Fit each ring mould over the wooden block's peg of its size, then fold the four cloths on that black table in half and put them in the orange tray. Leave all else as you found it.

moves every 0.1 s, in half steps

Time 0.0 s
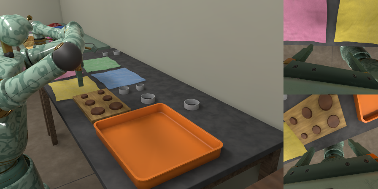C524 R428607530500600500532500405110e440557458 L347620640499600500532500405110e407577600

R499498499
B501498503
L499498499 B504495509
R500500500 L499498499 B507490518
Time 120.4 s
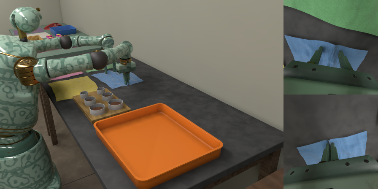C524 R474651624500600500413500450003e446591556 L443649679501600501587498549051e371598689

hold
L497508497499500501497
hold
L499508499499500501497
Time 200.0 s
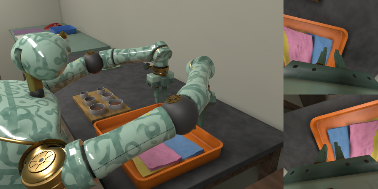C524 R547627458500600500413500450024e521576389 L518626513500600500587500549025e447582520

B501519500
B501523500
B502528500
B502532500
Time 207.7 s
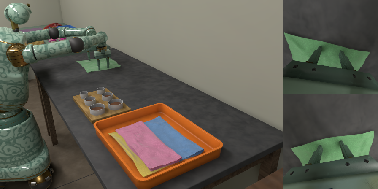C524 R429651700500600500411500455055e402589632 L402649757502600500589498546057e329595763

hold
hold
R500508500500500500497 L500508500500500503497
hold
R500508500500500503497 L499508499499500501497
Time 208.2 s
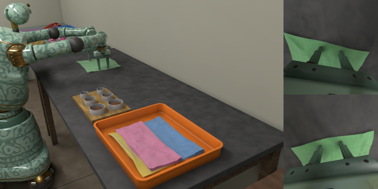C524 R429651700501600500411501455053e402589632 L402649757501600501589498546054e329595762

hold
R499508499500500500497 L496508498497500503497
hold
R499508499499500501497 L496508498500500503497
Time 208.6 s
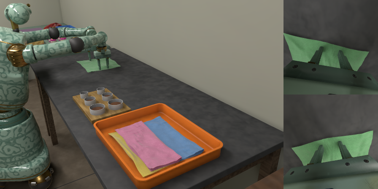C524 R429651700501600500411501455048e402589632 L402649757502600501589498546049e329595763

hold
R499508499501500501497 L496508498497500503497
L496508498497500503500
R499508499499500501497 L497508497500500503497
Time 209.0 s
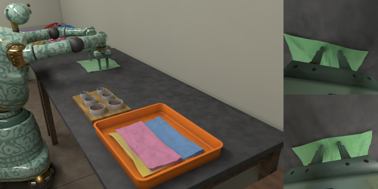C524 R429651700500600501411501455044e402589632 L402649757502600501589498545045e329595763

hold
R500508500500500500497 L496508498497500503497
hold
R499508499499498501497 L497508500499500501497
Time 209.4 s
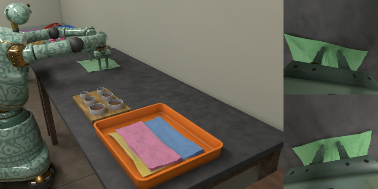C524 R429651700501600500411501455039e402589632 L402649757502600501589498545040e329595763

hold
R500508500501500501497 L496508498500500503497
hold
R499508499500500500497 L499508499497500503497
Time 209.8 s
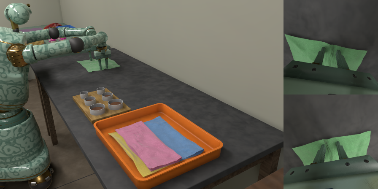C524 R429651700500600501411500455035e402589632 L402649757502600501589498545036e329595763

hold
R500508500499500501497 L496508498499500501497
hold
R500508500500500500497 L497508500500498503497
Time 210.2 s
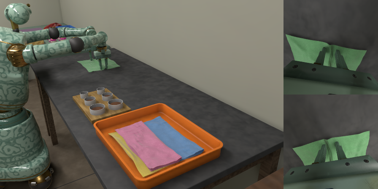C524 R429651700500600500411500455030e402589632 L402649757502600501589498545031e329595763

hold
R499508499501500501497 L499508499499500501497
hold
R500508500499500501497 L496508498499500501497
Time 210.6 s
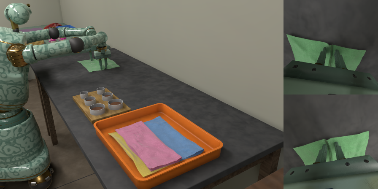C524 R429651700500600501411501455025e402589632 L402649757502600501589498545026e329595763

hold
R500508500500500500497 L497508500500500503497
hold
R499508499500498500497 L499508499499500501497
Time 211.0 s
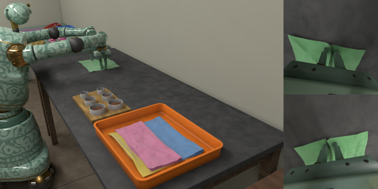C524 R429651700500600500411501455021e402589632 L402649757501600501589498545022e329595762

hold
R500508500499500501497 L499508499499500501497
hold
R500508500501500501497 L497508500499500501497
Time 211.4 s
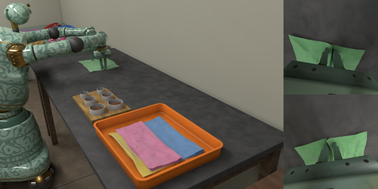C524 R429651700500600500411500455016e402589633 L402649757502600501589498545017e329595763

hold
R499508499500500500497 L499508499500498503497
hold
R500508500499500501497 L499508499499500501497
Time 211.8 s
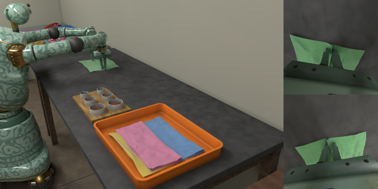C524 R429651700500600500411501455012e402589632 L402649757501600501589499546012e329595762

hold
R500508500500500500497 L497508500499500501497
hold
hold
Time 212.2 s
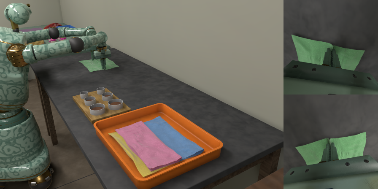C524 R429651700501600500411501455003e402589632 L401649757501600501589499545004e329595762

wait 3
R499508499499500501497 L500508500499500501497
hold
hold
R500508500501500501505
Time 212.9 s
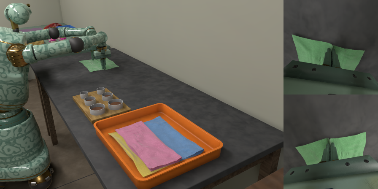C524 R429651700501600500411500455002e402589632 L401649757501600500589499545003e329595762

hold
L500508500500500500505
hold
hold
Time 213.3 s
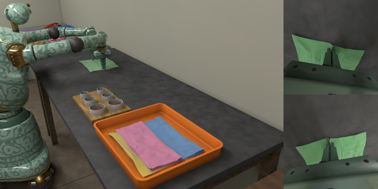C524 R429651700500600500411500455002e402589632 L401649757501600501589499545003e329595762

R499502499 L500504500
R499496499 L500498500
R500488500 L500488500
R500478500 L500478500
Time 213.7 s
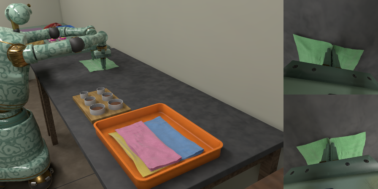C524 R429649700500600500411500455002e402589632 L402648757501600500589499545003e329595762

R497470500 L497470500
R499466499 L497466500
R499462499 L500462500
R499458499 L500458500
